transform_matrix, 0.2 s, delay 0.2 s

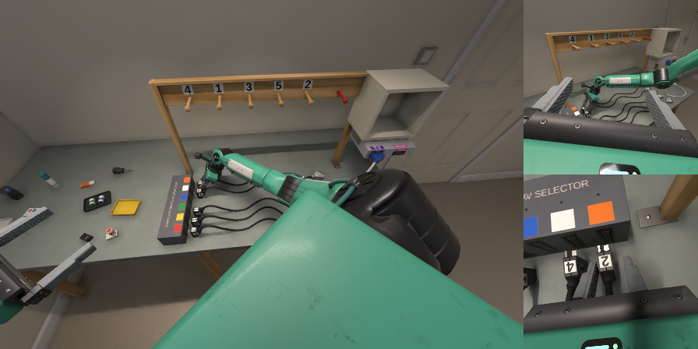R 737 -305 46, 40 45 -80, 75 -66 1, 38. L 471 71 471, 24 -97 -7, -96 -23 -16, 110. Camera 109 -58 802, 45 -48 -75, -73 -68 0
right matrix: 0.521 0.752 0.404 0.737 0.604 -0.659 0.449 -0.305 0.604 0.010 -0.797 0.046; gripper: 0.038
left matrix: -0.139 -0.961 0.239 0.471 -0.107 -0.225 -0.968 0.071 0.984 -0.160 -0.071 0.471; gripper: 0.110

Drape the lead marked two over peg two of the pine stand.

right matrix: 0.542 0.723 0.428 0.718 0.578 -0.691 0.435 -0.330 0.610 0.011 -0.792 0.106
left matrix: -0.141 -0.961 0.239 0.471 -0.107 -0.225 -0.968 0.071 0.984 -0.162 -0.071 0.471
